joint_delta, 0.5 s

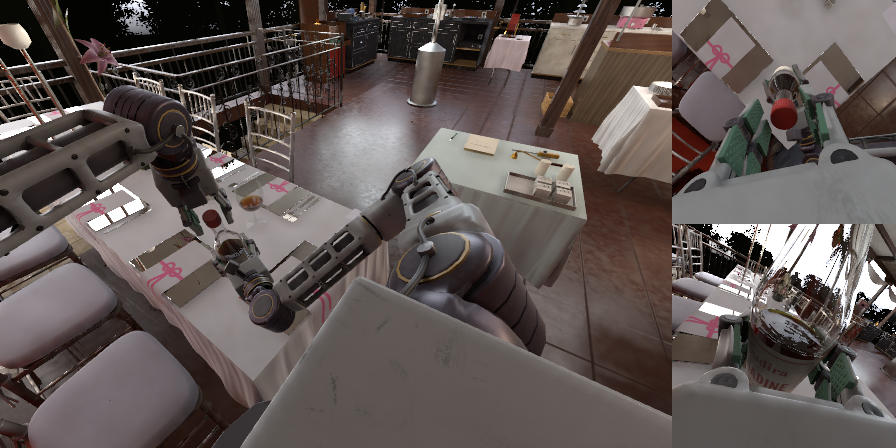R joints 49 70 -94 123 142 84 -73, 557 -370 156, 92 -38 -4, -37 -92 16, 68. L joints 99 -17 -87 63 -91 78 -129, 512 -322 324, 19 -24 -95, -51 -85 11, 50. Torso joints 348. Camera 71 -78 681, 38 -65 -66, -86 -51 0

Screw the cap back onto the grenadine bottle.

R500505502502501499500490 L537550533568521535521521
